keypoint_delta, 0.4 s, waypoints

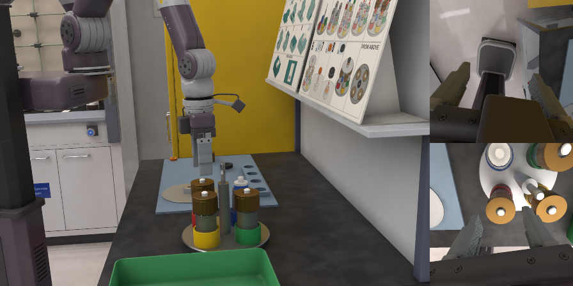R -40 281 974, 0 100 0, 23 0 -97, 62. L -429 211 1627, 0 100 0, 96 0 -29, 94. Base. Camera 442, -1 23 97, 100 4 0

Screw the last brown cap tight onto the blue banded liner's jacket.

R500463559481500505518500494 L499500500 B500500500
